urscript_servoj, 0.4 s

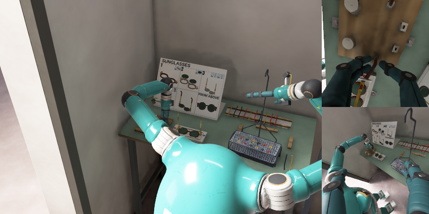R joints 98 59 -17 117 -69 82 -43, 335 -29 483, 23 78 -58, 78 -51 -37, 126, tips 0 -75 146, 12 74 147, -12 74 147. L joints 63 90 -64 79 -81 79 27, 437 549 50, -5 0 -100, 92 40 -4, 16, tips 0 17 145, 12 -16 147, -12 -17 146. Torso joints 470. Base. Camera -856 -442 1312, 64 50 -58, 60 -80 -3
servoj([1.7037, 1.0306, -0.3023, 2.0461, -1.2081, 1.4329, -0.7471]) # right
rq_move(0) # right
set_thumb([0.000, -0.075, 0.146]) # right
set_index([0.012, 0.074, 0.147]) # right
set_middle([-0.012, 0.074, 0.147]) # right
servoj([1.1057, 1.5750, -1.1121, 1.3754, -1.4104, 1.3831, 0.4761]) # left
rq_move(222) # left
set_thumb([0.000, 0.017, 0.145]) # left
set_index([0.012, -0.016, 0.147]) # left
set_middle([-0.012, -0.017, 0.146]) # left
set_torso([0.470])
set_base([0.000, 0.000, 0.0000])

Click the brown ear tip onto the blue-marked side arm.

servoj([1.0988, 1.5806, -1.1066, 1.3902, -1.4172, 1.3809, 0.3644]) # left
rq_move(249) # left
set_thumb([0.000, 0.010, 0.145]) # left
set_index([0.012, -0.009, 0.146]) # left
set_middle([-0.012, -0.010, 0.146]) # left
set_base([0.000, 0.000, -0.0002])
